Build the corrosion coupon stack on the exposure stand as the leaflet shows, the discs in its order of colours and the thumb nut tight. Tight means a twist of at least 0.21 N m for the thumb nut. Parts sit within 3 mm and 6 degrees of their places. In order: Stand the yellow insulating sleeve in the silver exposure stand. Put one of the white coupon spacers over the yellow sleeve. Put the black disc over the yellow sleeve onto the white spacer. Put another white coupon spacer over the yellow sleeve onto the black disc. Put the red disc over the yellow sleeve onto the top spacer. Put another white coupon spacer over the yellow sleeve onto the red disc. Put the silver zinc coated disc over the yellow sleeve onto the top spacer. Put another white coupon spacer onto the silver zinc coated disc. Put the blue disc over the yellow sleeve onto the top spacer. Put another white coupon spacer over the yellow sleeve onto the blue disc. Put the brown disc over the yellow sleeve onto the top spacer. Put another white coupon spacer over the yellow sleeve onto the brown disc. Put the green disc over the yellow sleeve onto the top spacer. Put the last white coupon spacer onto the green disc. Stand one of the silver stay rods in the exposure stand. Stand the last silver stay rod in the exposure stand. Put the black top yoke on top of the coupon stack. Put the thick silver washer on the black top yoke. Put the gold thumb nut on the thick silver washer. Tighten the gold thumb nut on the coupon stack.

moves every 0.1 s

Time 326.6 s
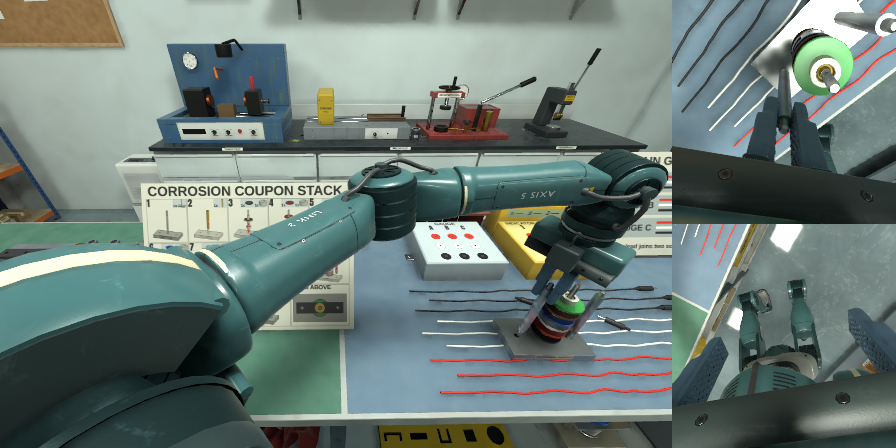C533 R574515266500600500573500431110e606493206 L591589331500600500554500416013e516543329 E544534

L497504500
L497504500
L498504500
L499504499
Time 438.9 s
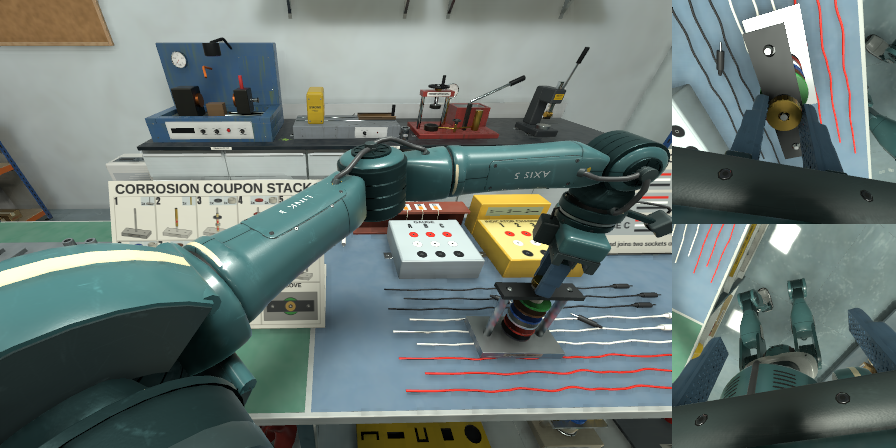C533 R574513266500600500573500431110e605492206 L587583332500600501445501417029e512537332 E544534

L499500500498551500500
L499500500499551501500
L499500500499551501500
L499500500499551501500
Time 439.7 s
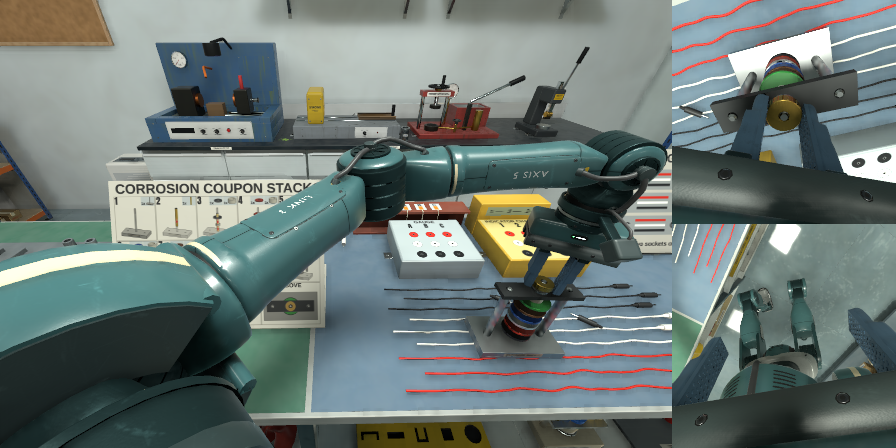C533 R574513266500600500573500431110e605492206 L587583331500600500416501554029e512537332 E544534

L500500500499551500500
L500500500499549500500
L500500500499538500500
L500500500499523500515
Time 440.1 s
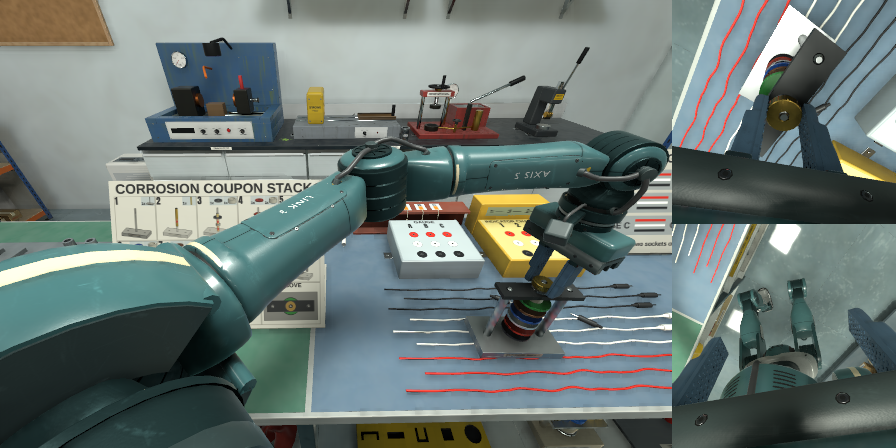C533 R574513266500600500573500431110e605492206 L587583332500600500471500596029e513537332 E544534

L500500500500504500508
L500500500500486500500
L500500500500468500500
L500500500500454500500
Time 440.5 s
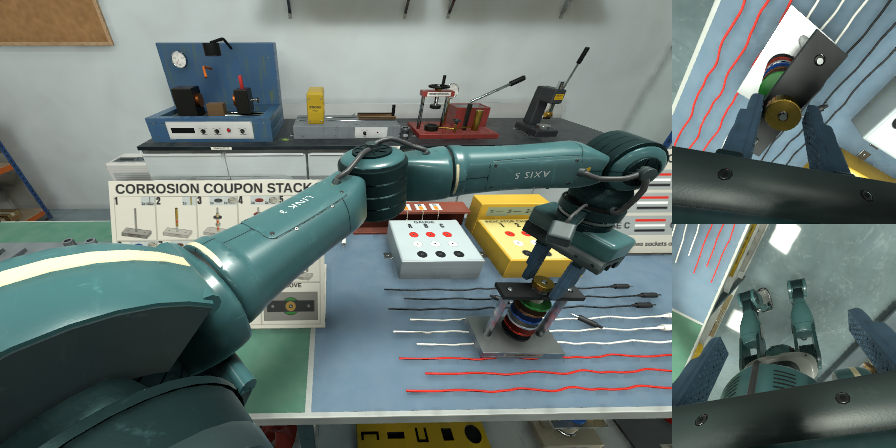C533 R574513266500600500573500431110e605492206 L587583332500600500454500589037e513537332 E544534

L500500500500449500500
L500500500501449500500
L500500500501449500500
L500500499501449500500
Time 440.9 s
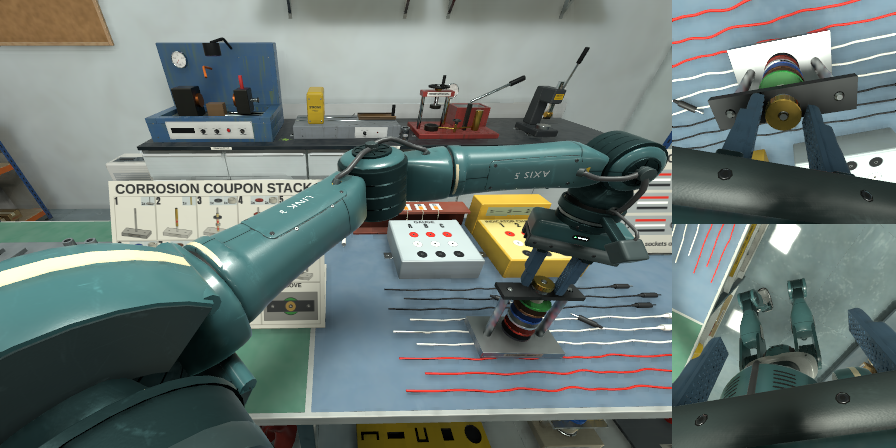C533 R574513266500600500573500431110e605492206 L587583332500600500405500531037e513537332 E544534

L500500500500448500500
L500500500500448500500
L500500500501449500500
L500500500501449500500
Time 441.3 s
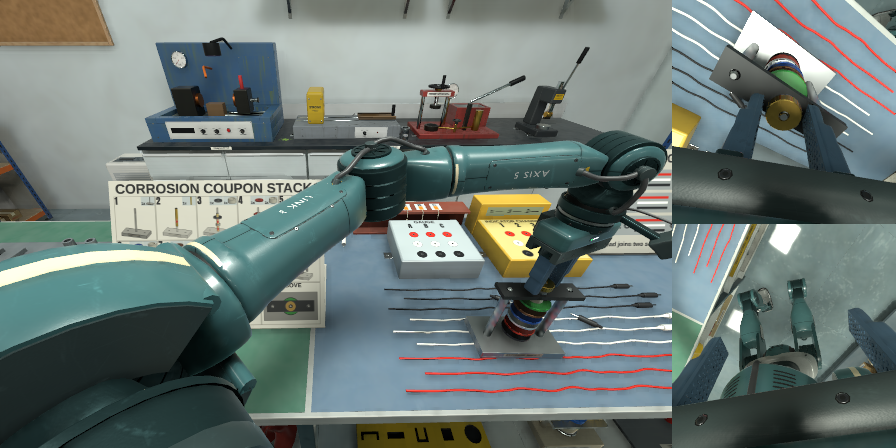C533 R574513266500600500573500431110e605492206 L587583332500600500411500454037e513537332 E544534

L500500500501449500500
L500500500500448500500
L500500500500449500500
L500500500501449500500
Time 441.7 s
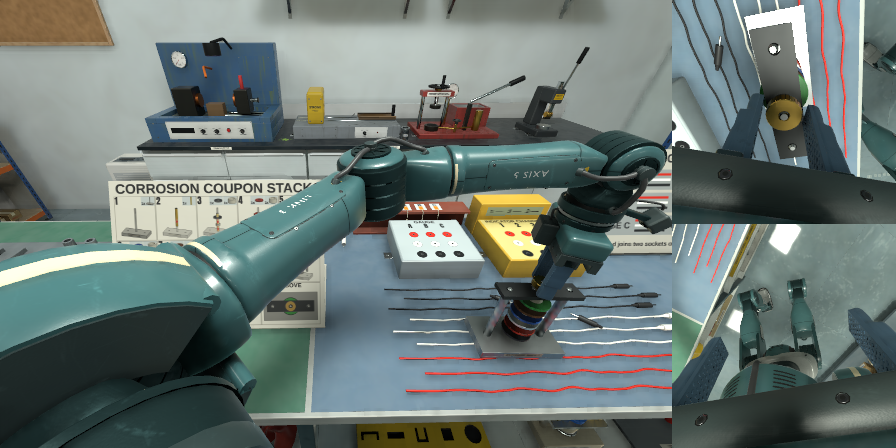C533 R574513266500600500573500431110e605492206 L587583332500600499469500405037e512537332 E544534

L500500500501448501500
L500500500501448500500
L500500500501449500500
L500500500500449500500
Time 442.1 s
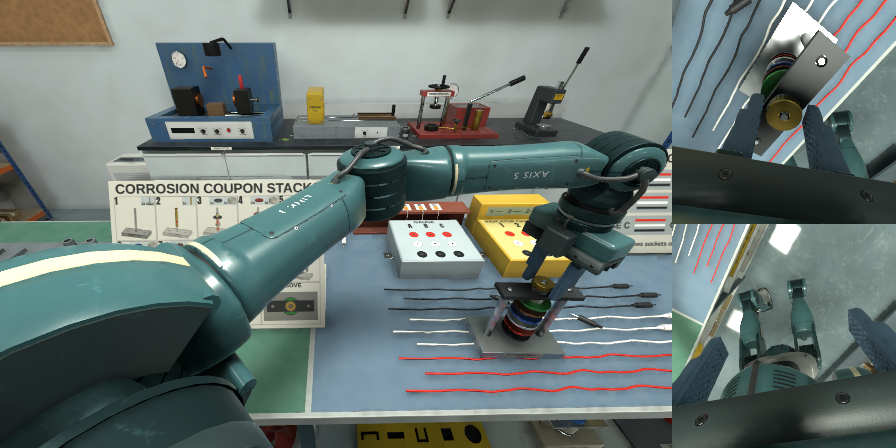C533 R574513266500600500573500431110e605492206 L587583332500600500546500411037e512537332 E544534

L500500500500449500500
L500500500501449500500
L500500500501448501500
L500500500500448501500
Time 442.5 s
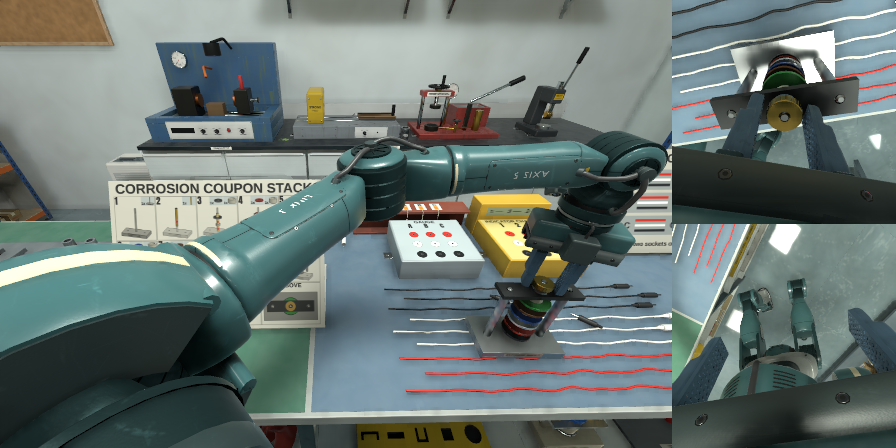C533 R574513266500600500573500431110e605492206 L587583332500600500596500470037e513537332 E544534

L500500500500449500500
L500500500501449500500
L500500500501449500500
L500500500501451500500
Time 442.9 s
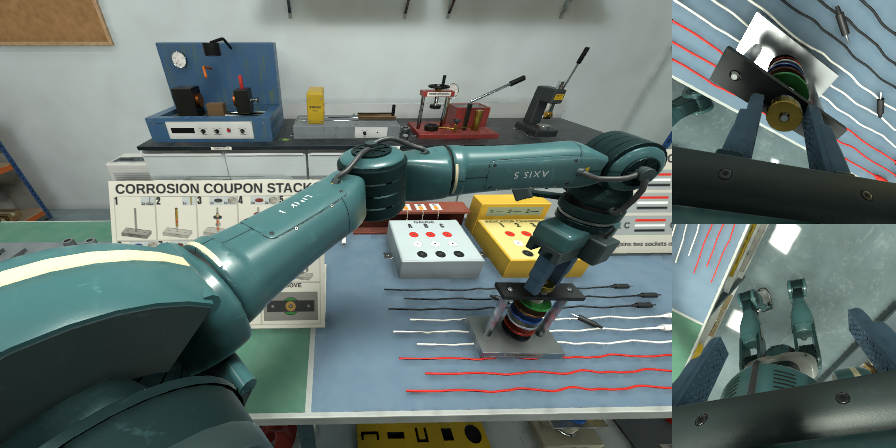C533 R574513266500600500573500431110e605492206 L587583332500600500588500547037e512537332 E544534

L500500500500463500500
L500500500500476500500
L500500500500488501500
hold
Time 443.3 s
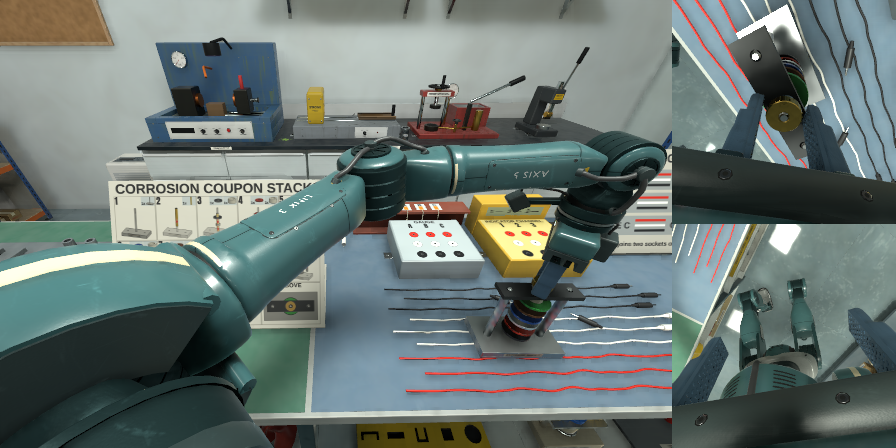C533 R574513266500600500573500431110e605492206 L587583332500600500563500578037e513537332 E544534

L500500500500500500500
hold
L500500500500501500481
L500500500500508500500
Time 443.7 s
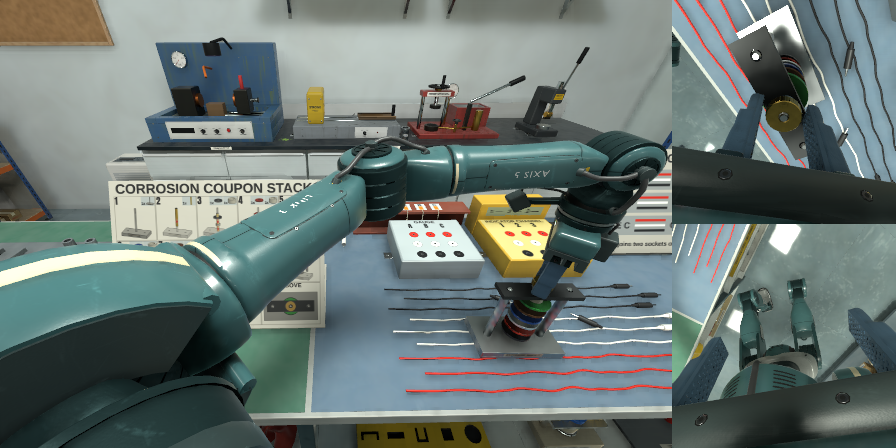C533 R574513266500600500573500431110e605492206 L587583332500600500563500578037e513537332 E544534

L500500500500518500500
L500500500499533500500
L500500500499545500500
L500500500499550500500
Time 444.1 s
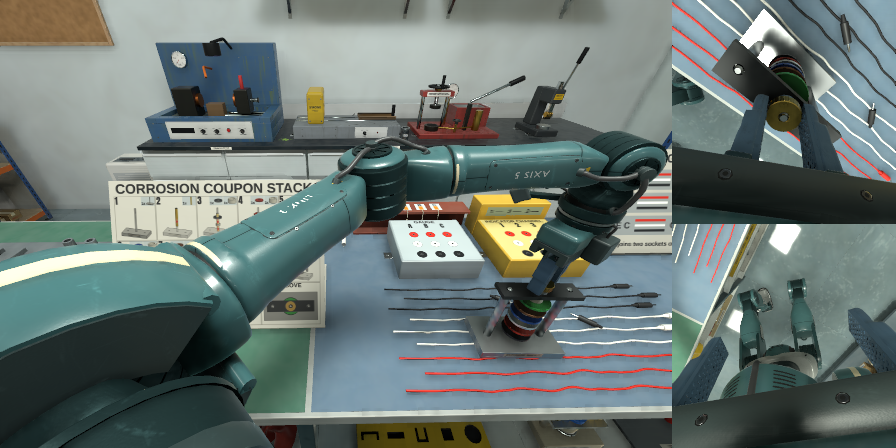C533 R574513266500600500573500431110e605492206 L587583332500600500591500541029e513537332 E544534

L500500500499551500500
L500500500499551500500
L500500500499551500500
L499500500499551500500
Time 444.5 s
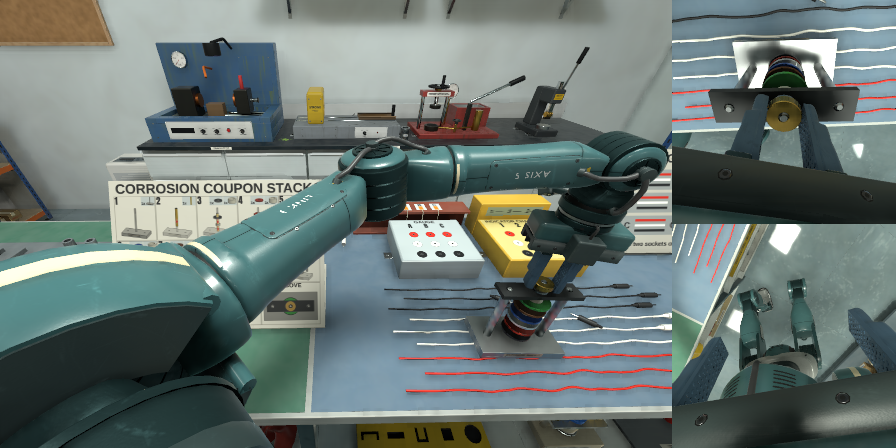C533 R574513266500600500573500431110e605492206 L587583332500600500594500465029e513537332 E544534

L499500500499552500500
L499500500499552500500
L499500500499551500500
L499500500498551500500
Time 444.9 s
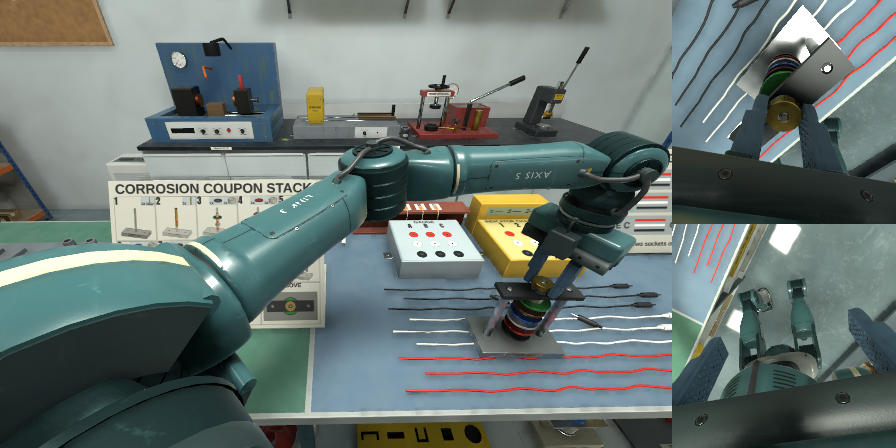C533 R574513266500600500573500431110e605492206 L587583332500600501541501409029e513537332 E544534

L499500500498552500500
L499500500498551500500
L499500500498551500500
L499500500498551500500
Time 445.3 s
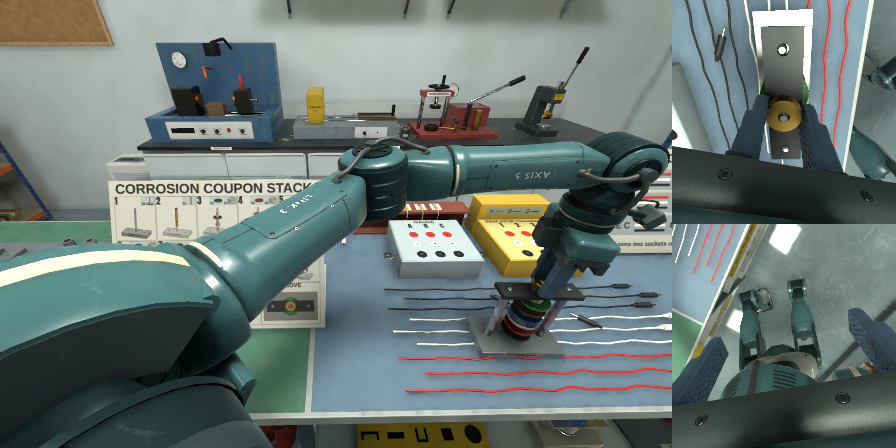C533 R574513266500600500573500431110e605492206 L587583332500600501464501407029e513537332 E544534

L499500500498552500500
L499500500498552500500
L499500500499549501500
L499500501499537501500
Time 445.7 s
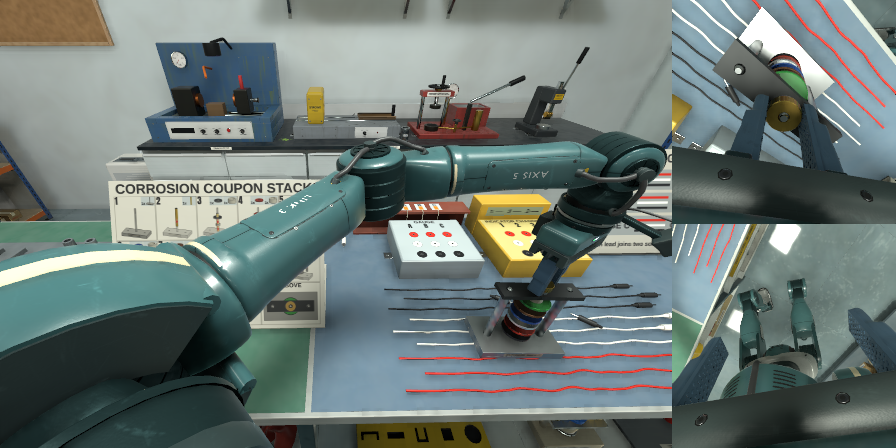C533 R574513266500600500573500431110e605492206 L587583331501600500409501458029e512537332 E544534

L499500501499524501500
L500500500500493500500
hold
hold
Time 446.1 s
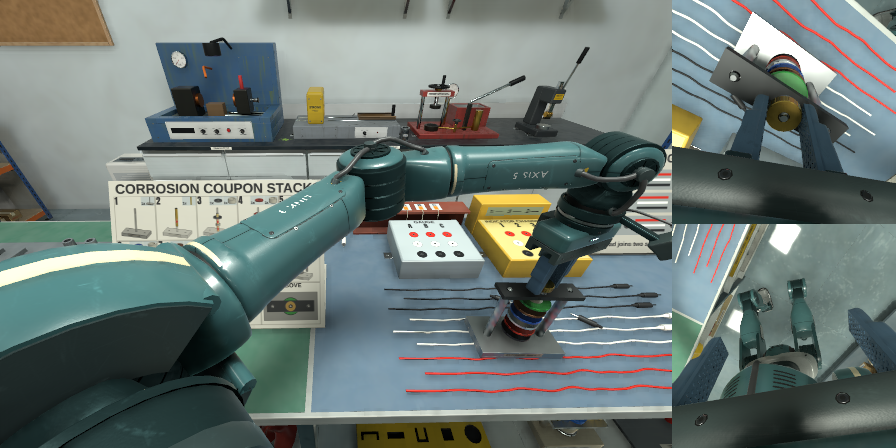C533 R574513266500600500573500431110e605492206 L587583331501600500407501464029e512537332 E544534

hold
hold
L500500500501505500500
L500500500500510500500
L500500500500512500500
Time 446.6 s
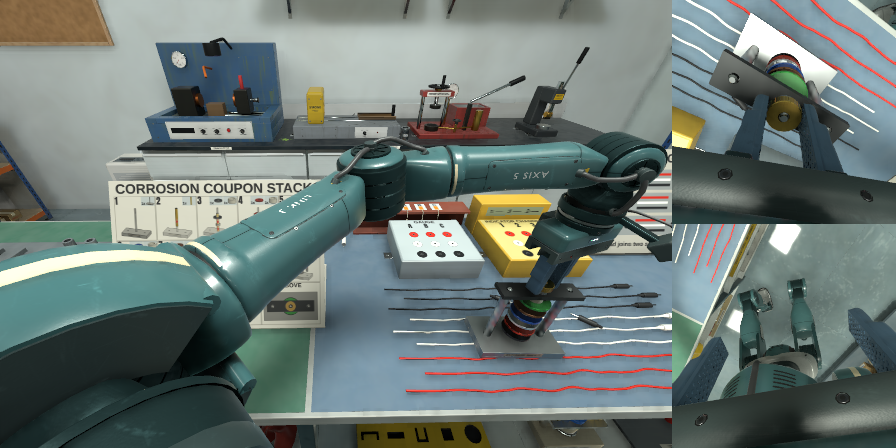C533 R574513266500600500573500431110e605492206 L587583331501600500405501470029e512537332 E544534

L500500500500512500500
L500500500500513500500
L500500500500512500500
L500500500500508500500
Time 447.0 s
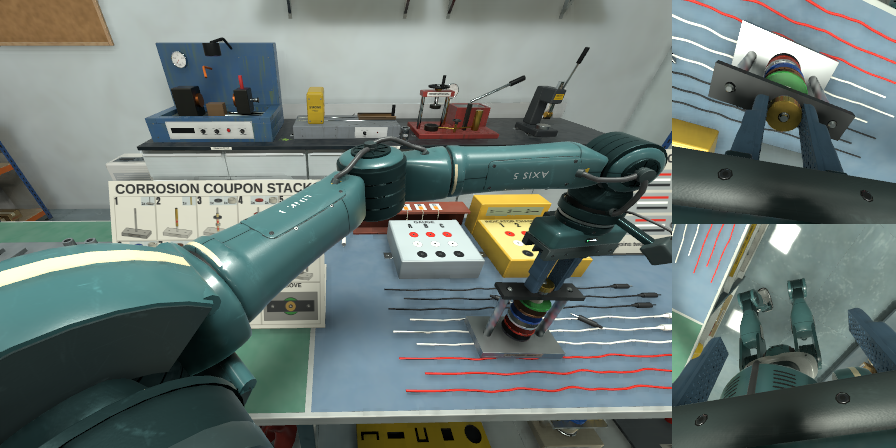C533 R574513266500600500573500431110e605492206 L587583331501600500401501487029e512537332 E544534

hold
hold
L500500500500501500515
hold
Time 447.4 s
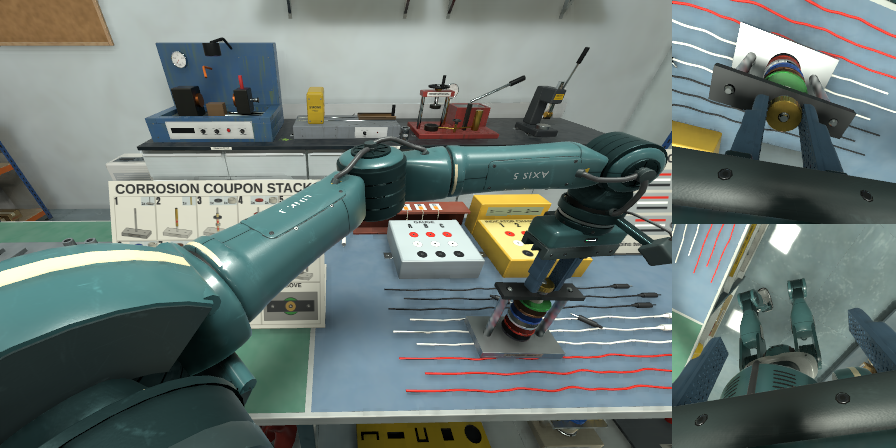C533 R574513266500600500573500431110e605492206 L587583331501600500401501489032e512537332 E544534

hold
hold
hold
hold
Re502496499 L500491500
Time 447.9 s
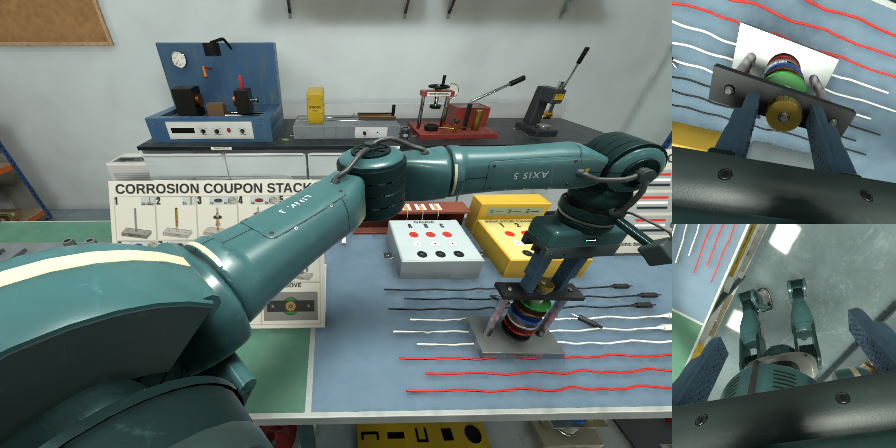C533 R574513266500600500573500431110e605492206 L587583331501600500401501490044e512537332 E544534

L500480500
L499469500
L496463500499499500500
L486464499497495500500
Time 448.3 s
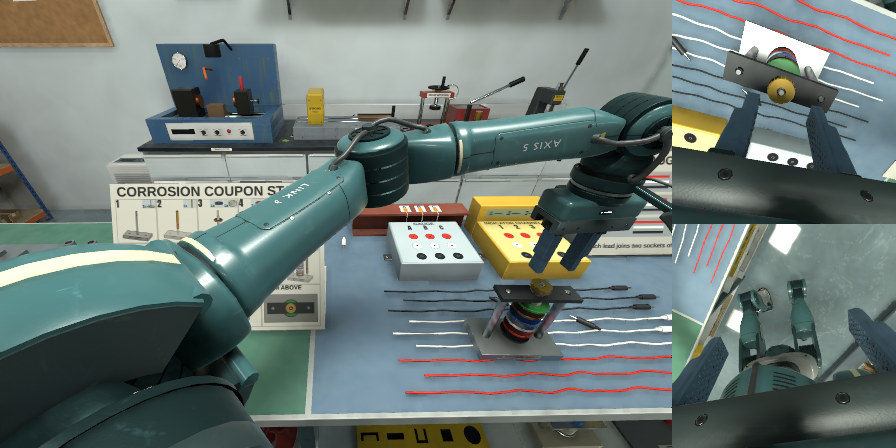C533 R574515266500600500573500431110e606493206 L586570331501600499401501488044e512531332 E544534

L473472498495490499500
L461477498493487499500
L453478498491485498482e452490526
L449483500490485497500e442495526
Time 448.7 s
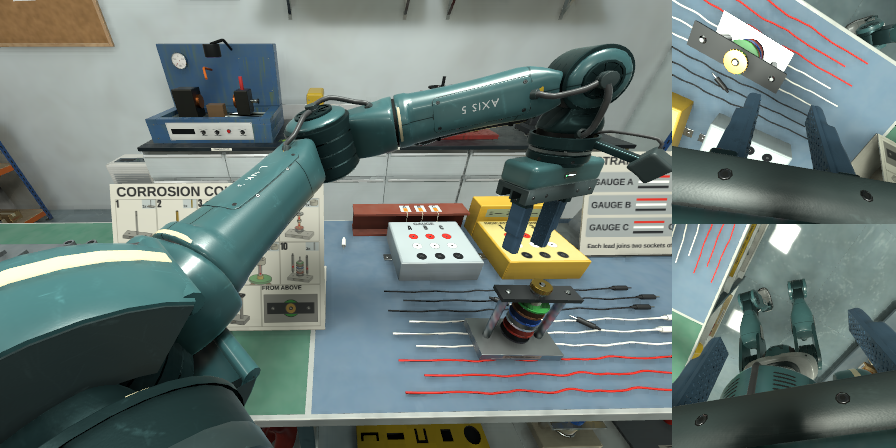C533 R574515266500600500573500431110e606493206 L568560330506599488405502468038e496527341 E544534

L447489503488487497500e439506523
L447496506486489496500e438512518
L448500508486490495500
L448501509486491494500
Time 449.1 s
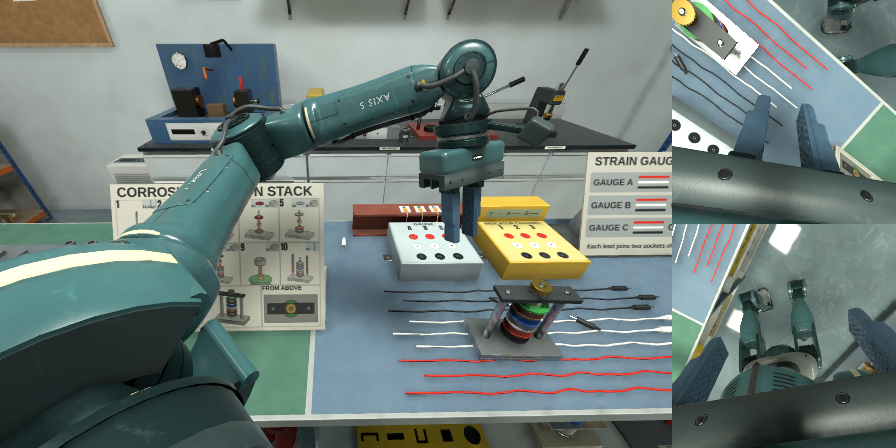C533 R574515266500600500573500431110e606493206 L545558333517594471412501453026e469532349 E544534

L448500510486491493500
L448500510487491493500
L448500510488491493500
L449500509489490494500
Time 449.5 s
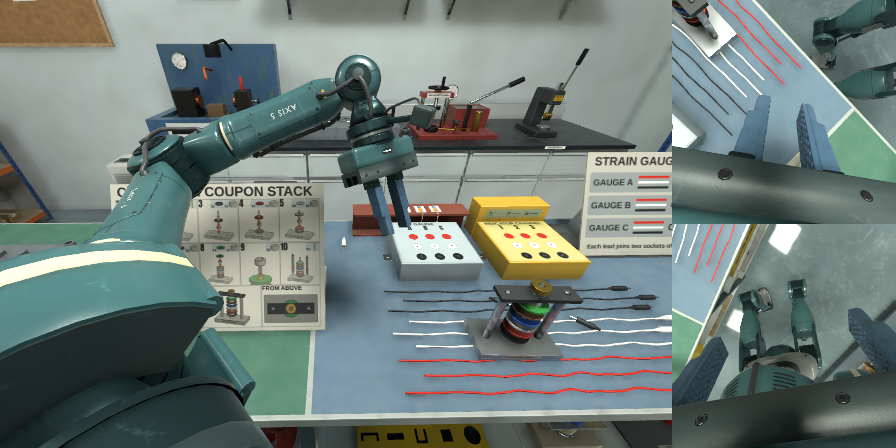C533 R574515266500600500573500431110e606493206 L522558337532585458420501440026e439539346 E544534

L449500509491490494500
L448499509493490494500
L448499509494489495500
L448499509495488496500
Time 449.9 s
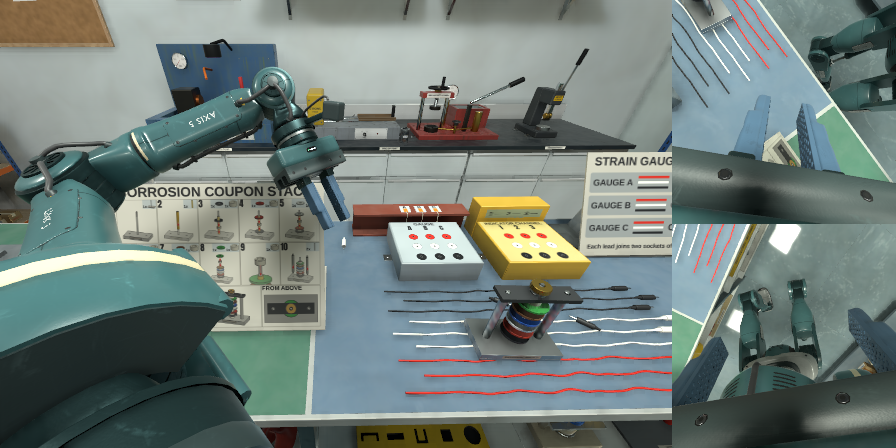C533 R574515266500600500573500431110e606493206 L499558341547577456431501427026e414540332 E544534

L448500509496488497500
L448500508498488499500e464499459
L447500508499487500500e470501459
L446500508500486500500e474500458
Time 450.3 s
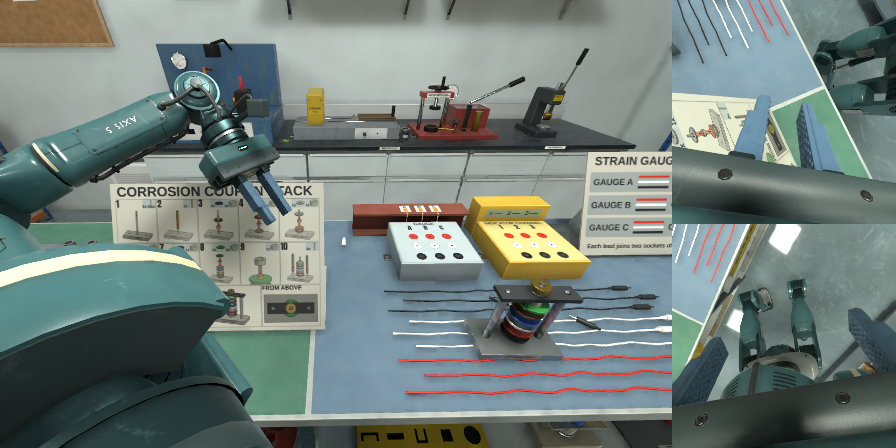C533 R574515266500600500573500431110e606493206 L475558345557574465447501415026e397539313 E544534

L446501507500486501500e479499460
L446501506501486503500e483500462
L446500507501485504500e487501466
L446500507501485505500
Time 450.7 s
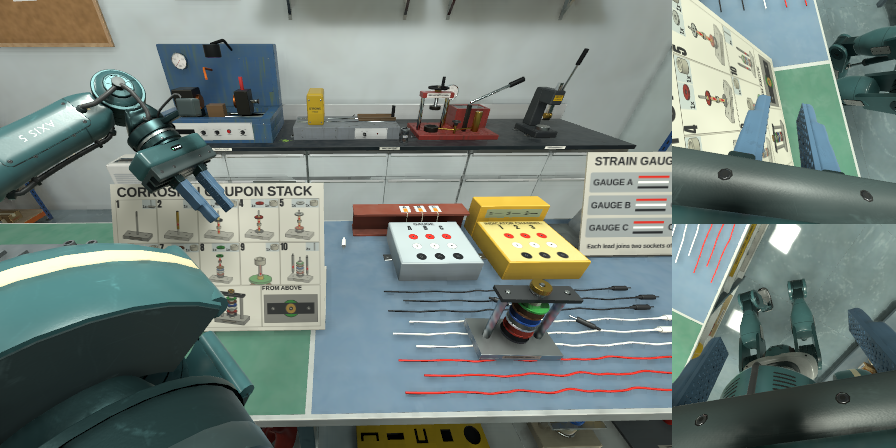C533 R574515266500600500573500431110e606493206 L451558348561576480468500405026e389539295 E544534

L446501506501485505500
L445501506501485504500
L445500507501485504500
L446500507501485505500
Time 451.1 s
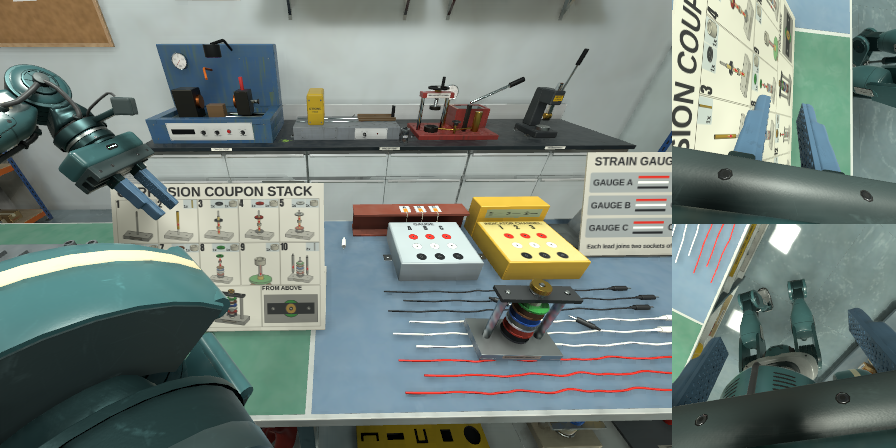C533 R574515266500600500573500431110e606493206 L426558350559580495491500400026e387538283 E544534

L445501507500485505500
L445501506500485505500
L445501506500485504500
L445501506500485504500e501485495
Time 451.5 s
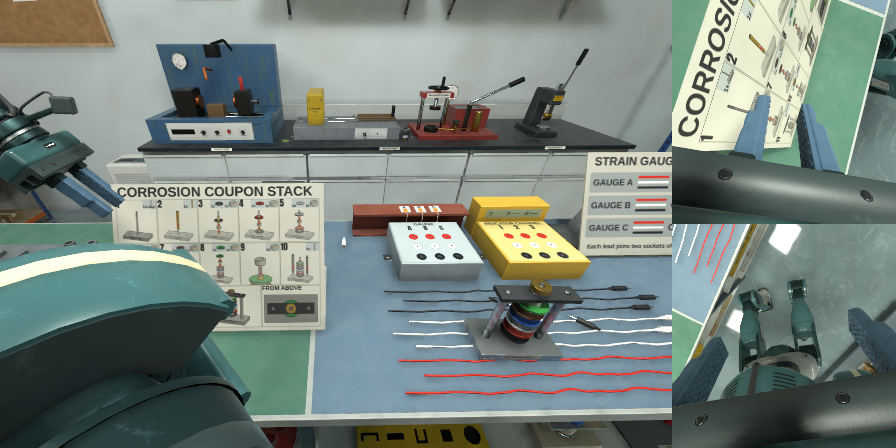C533 R574515266500600500573500431110e606493206 L401559353554584508514500401026e386535278 E544534

L445504506500484504500
L449512505500483503500
L456521504500482501500
L468527502500483499500
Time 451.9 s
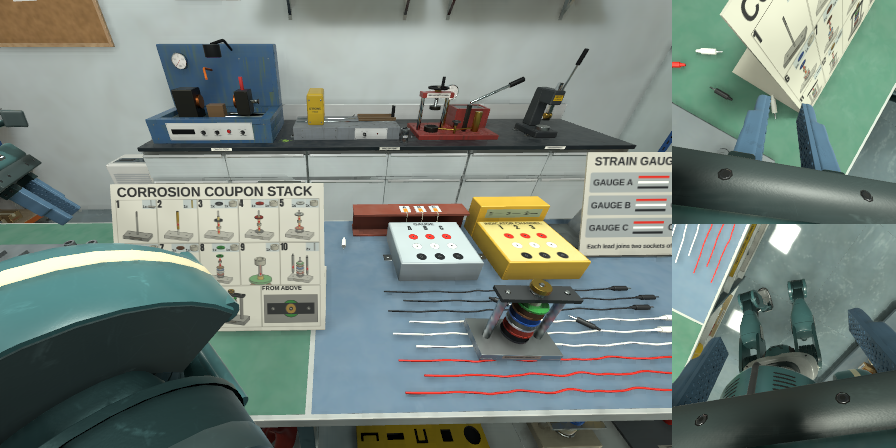C533 R574515266500600500573500431110e606493206 L380565354549585521540500408026e387533277 E544534

L479528500501486498500
L489523499502491499500
L494518499501494499500
L495523499501493498500
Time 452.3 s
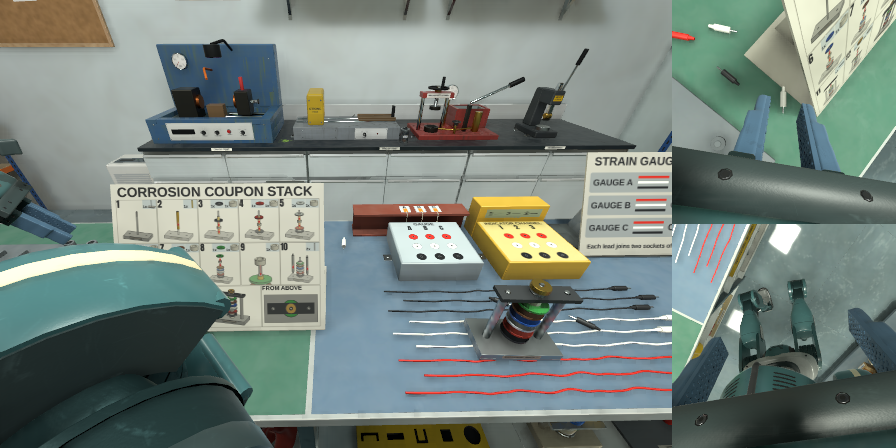C533 R574515266500600500573500431110e606493206 L375575354548583529552500414026e386538273 E544534

L492532499502491497500
L492543498502490497500
L492550498502491498500
L495551499501495499500e503529496
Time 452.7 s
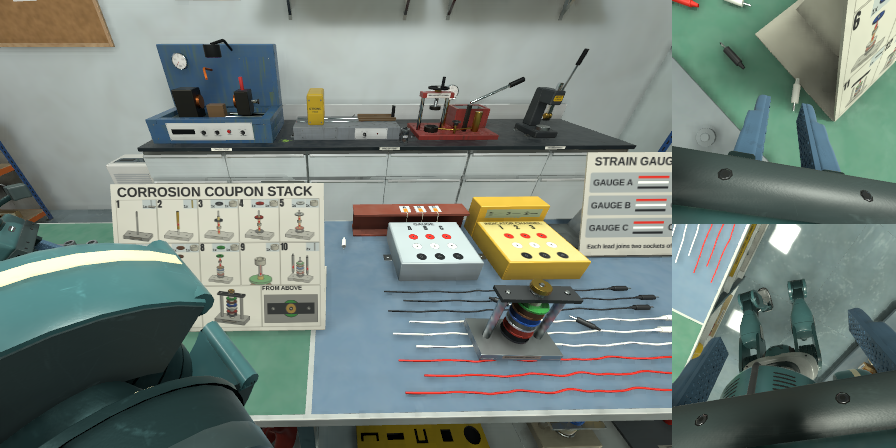C533 R574515266500600500573500431110e606493206 L372595353547580538563500422026e386547269 E544534

L497548499501497500500
L498537499
L499525499
L500512500
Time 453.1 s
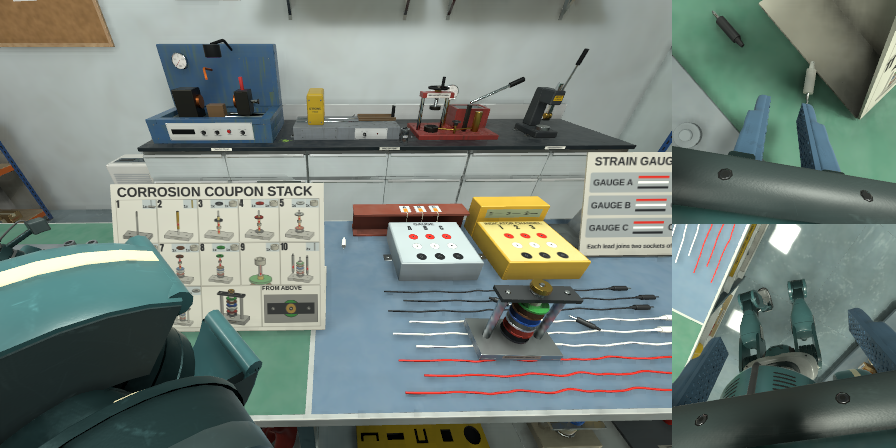C533 R574515266500600500573500431110e606493206 L371610353546580539564500423026e387556269 E544534

hold
hold
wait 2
L506503501499500500503
L512507501499500501500
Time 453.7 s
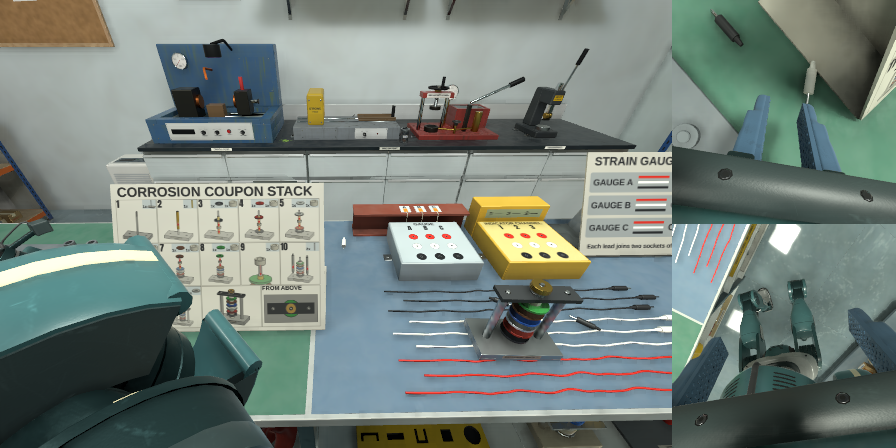C533 R574515266500600500573500431110e606493206 L372611353546580538564500423029e387557269 E544534

L517509502499499502495
L520511502498499502500
L520512502
L518512502498500501500
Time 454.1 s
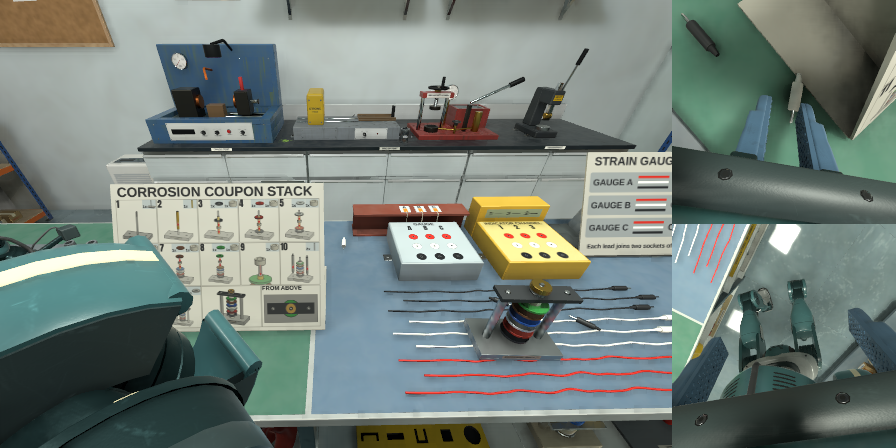C533 R574515266500600500573500431110e606493206 L381615354544582537565500424024e388558266 E544534

L514511503
L511510502
L506506501
hold
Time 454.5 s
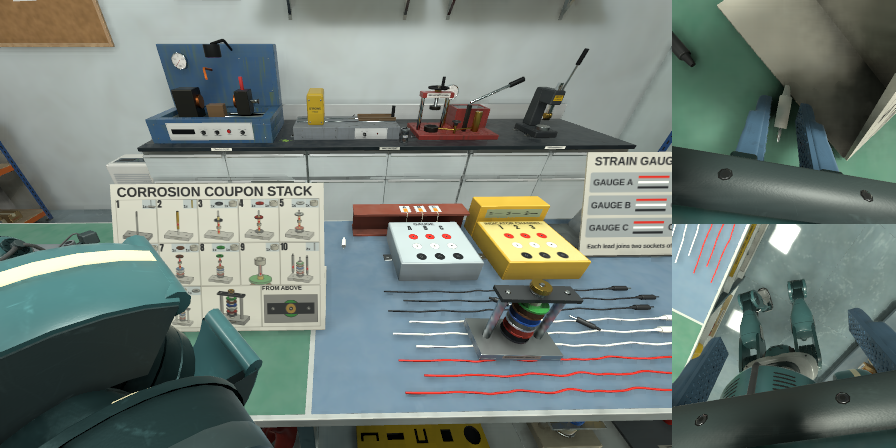C533 R574515266500600500573500431110e606493206 L386619355543583536565499424024e388558266 E544534

L500500500
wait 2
L501502500
L502503500
L501504500
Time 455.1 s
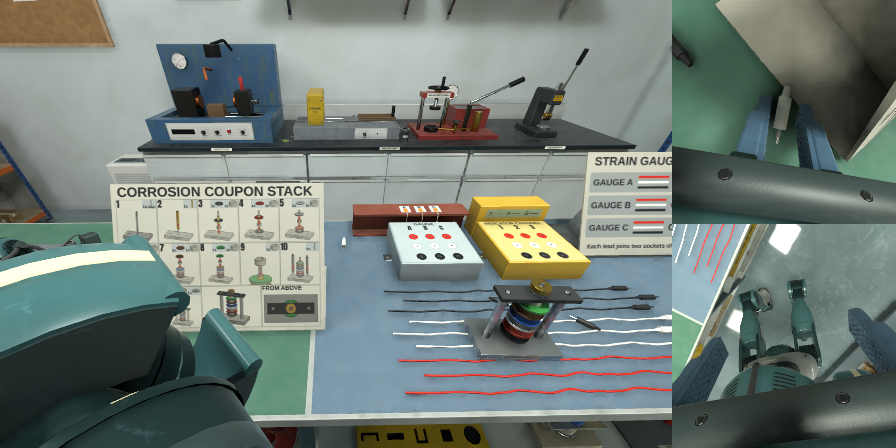C533 R574515266500600500573500431110e606493206 L386620355543583536565499424024e388559266 E544534

L501503500
L500503500
L500503500
L500502500
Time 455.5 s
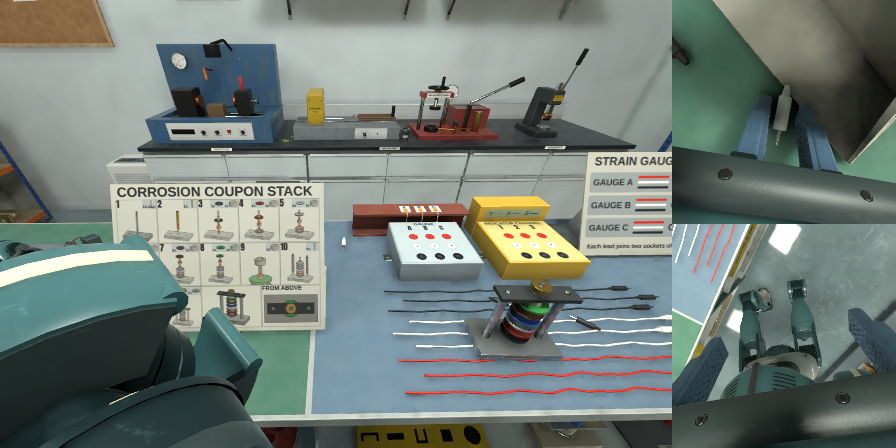C533 R574515266500600500573500431110e606493206 L386622355543583536565499424024e388559266 E544534

L500502500
L500503500
L500500500
hold
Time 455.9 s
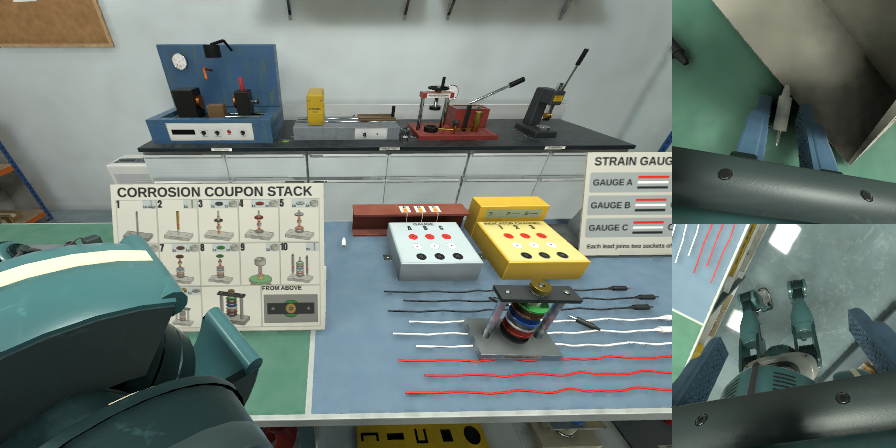C533 R574515266500600500573500431110e606493206 L386622355543583536565500424024e388560266 E544534

hold
hold
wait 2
L500499501500499501500
L500498501500499501476
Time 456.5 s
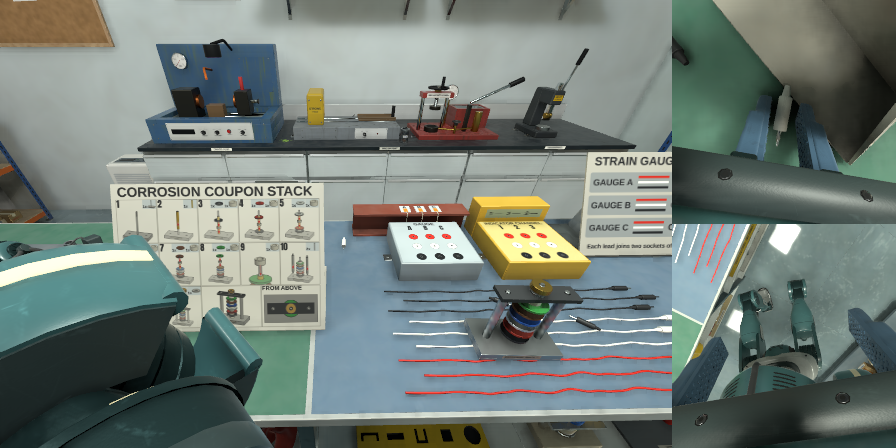C533 R574515266500600500573500431110e606493206 L386622355542583536565500424024e388559266 E544534

hold
hold
hold
hold
hold
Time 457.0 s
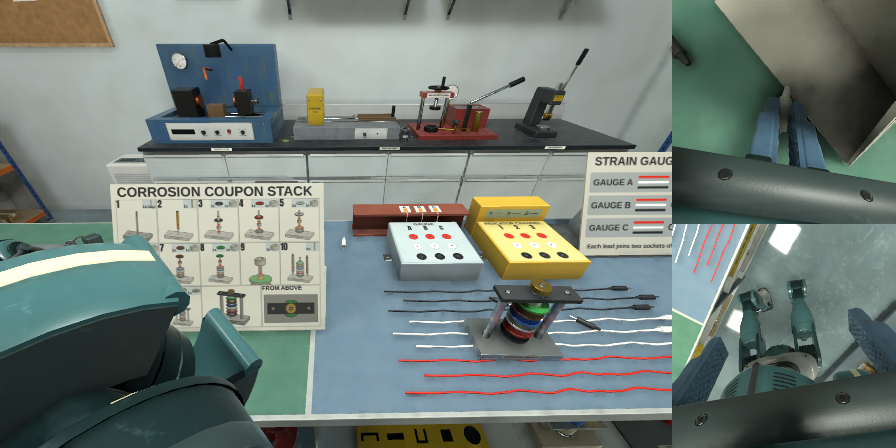C533 R574515266500600500573500431110e606493206 L386621355542583536565500424010e388559266 E544534

L497495499
L494490499500498500500
L491492500500495500500
L489496502500492500500
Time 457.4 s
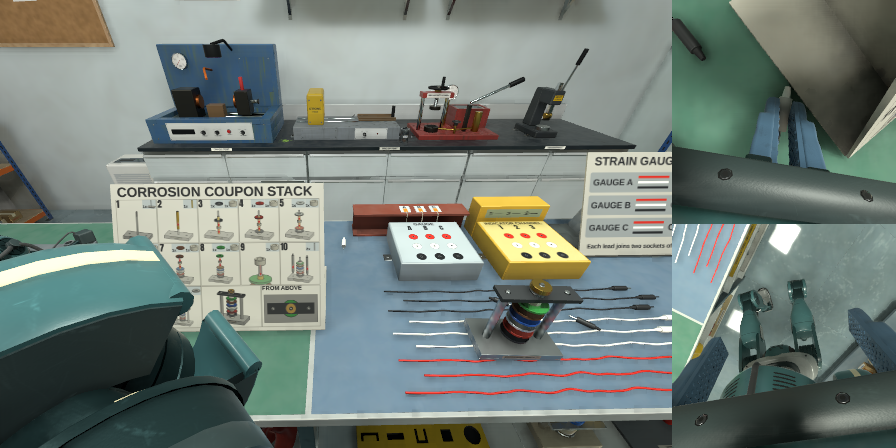C533 R574515266500600500573500431110e606493206 L383618355540583538569500428010e388557265 E544534

L485498503499487499500
L482498503499484499500
L482497503500483499500
L483497503500482499500
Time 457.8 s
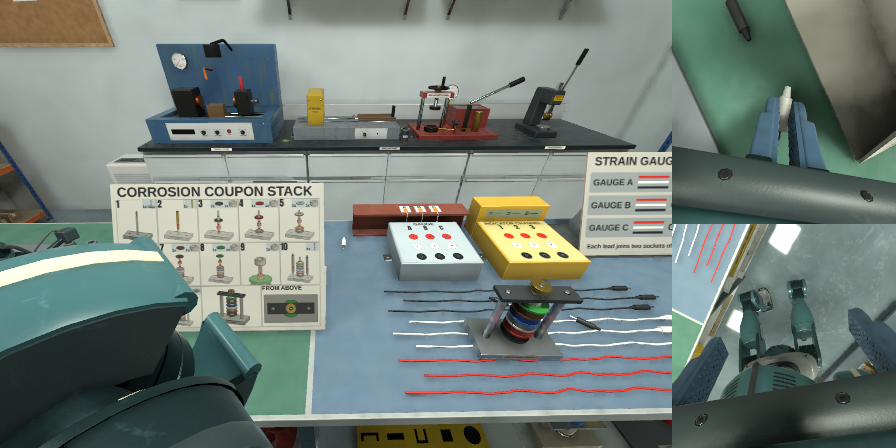C533 R574515266500600500573500431110e606493206 L376617356532583546585497447010e388556264 E544534

L487499504499482499500
L491500504499483499500
L494500504500483499500
L494500504500483498500e498484498
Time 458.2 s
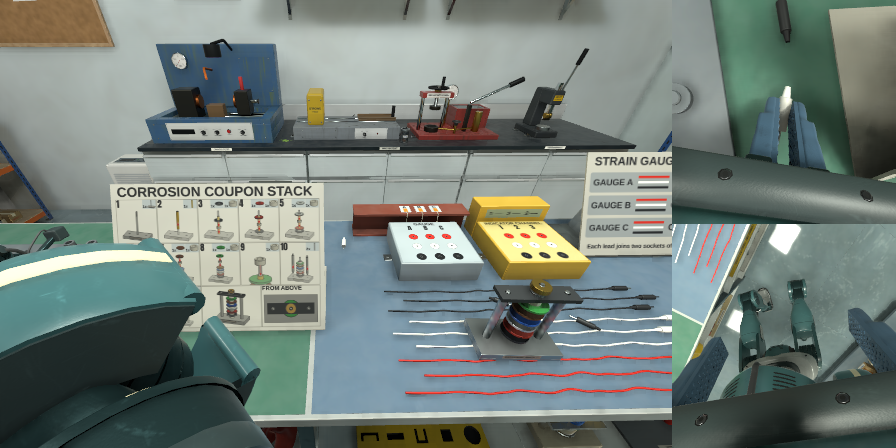C533 R574515266500600500573500431110e606493206 L372617358520583553596495471010e387553262 E544534

L494501504499483498500e497478503
L495501504499483499500e497475505
L495501504500483499500e497472507
L495500503501482498500e499470509
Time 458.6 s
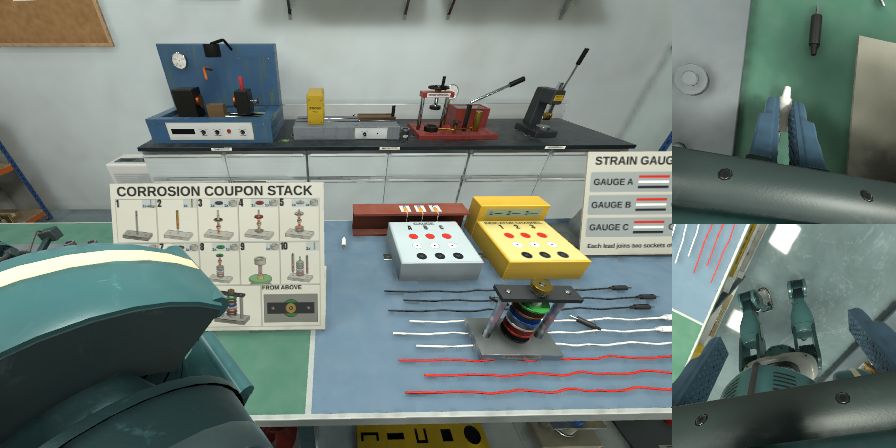C533 R574515266500600500573500431110e606493206 L369617360508583556600492497010e386542264 E544534

L494500503500482498500e500473511
L494501503500483499500
L496503504500483500500
L500505503500484500500
